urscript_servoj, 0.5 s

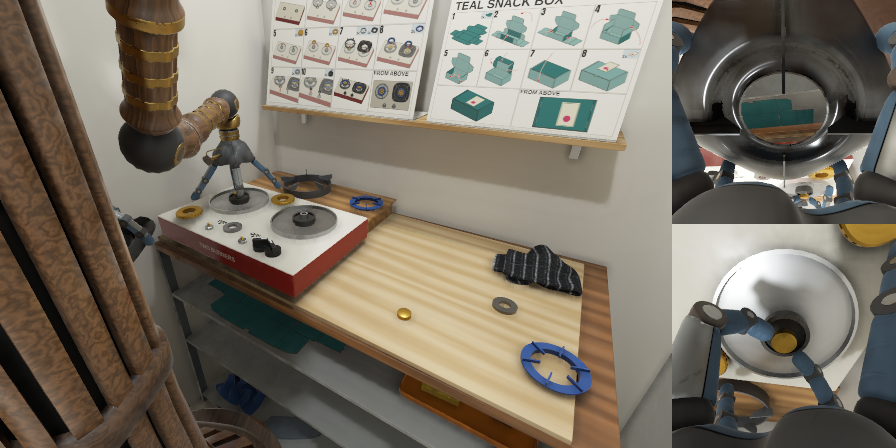R joints -65 27 62 84 -24 -96 -26, 622 -21 930, 0 0 -100, 88 47 0, 39, tips 0 -30 163, 137 0 165, 0 29 163, -132 0 168. L joints -5 -49 -6 138 0 -80 -71, 220 167 944, 14 -10 -98, -17 98 -13, 195, tips 0 126 167, 127 0 167, 0 -127 167, -127 0 167. Torso joints 615. Base. Camera -374 -473 1362, 88 11 -47, 12 -99 -1
servoj([-1.1332, 0.4705, 1.0842, 1.4635, -0.4176, -1.6823, -0.4473]) # right
rq_move(204) # right
set_thumb([0.000, -0.030, 0.163]) # right
set_index([0.137, 0.000, 0.165]) # right
set_middle([0.000, 0.029, 0.163]) # right
set_ring([-0.132, 0.000, 0.168]) # right
servoj([-0.0867, -0.8523, -0.1097, 2.4114, -0.0042, -1.4045, -1.2384]) # left
rq_move(0) # left
set_thumb([0.000, 0.126, 0.167]) # left
set_index([0.127, 0.000, 0.167]) # left
set_middle([0.000, -0.127, 0.167]) # left
set_ring([-0.127, 0.000, 0.167]) # left
set_torso([0.615])
set_base([0.000, 0.000, 0.0000])

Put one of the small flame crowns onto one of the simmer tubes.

servoj([-1.1357, 0.4725, 1.0782, 1.4939, -0.4196, -1.7131, -0.4521]) # right
rq_move(201) # right
set_thumb([0.000, -0.031, 0.163]) # right
set_index([0.146, 0.000, 0.158]) # right
set_middle([0.000, 0.030, 0.163]) # right
set_ring([-0.146, 0.000, 0.158]) # right
servoj([-0.0867, -0.8531, -0.1099, 2.4134, -0.0044, -1.4056, -1.2383]) # left
set_thumb([-0.006, 0.084, 0.178]) # left
set_index([0.060, -0.001, 0.180]) # left
set_middle([0.001, -0.061, 0.180]) # left
set_ring([-0.064, 0.000, 0.179]) # left
set_base([0.000, 0.000, 0.0006])
